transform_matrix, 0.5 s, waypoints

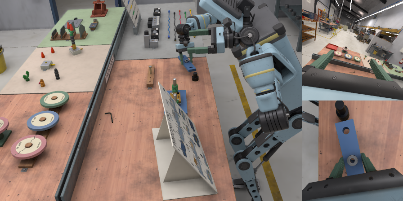R 402 -348 52, -8 26 -96, 96 29 0, 50. L 413 409 513, 99 -11 -7, -10 -98 16, 110. Base. Camera 477 1587 1013, 7 -84 -54, -100 -5 -7
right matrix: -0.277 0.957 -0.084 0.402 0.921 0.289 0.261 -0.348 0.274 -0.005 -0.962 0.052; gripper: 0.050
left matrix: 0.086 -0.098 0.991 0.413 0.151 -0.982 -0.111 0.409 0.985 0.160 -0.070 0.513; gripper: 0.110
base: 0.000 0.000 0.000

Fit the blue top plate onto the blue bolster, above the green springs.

right matrix: -0.178 0.983 -0.053 0.431 0.945 0.185 0.269 -0.194 0.274 -0.002 -0.962 0.160; gripper: 0.037
left matrix: 0.087 -0.099 0.991 0.412 0.152 -0.982 -0.111 0.410 0.985 0.160 -0.070 0.512
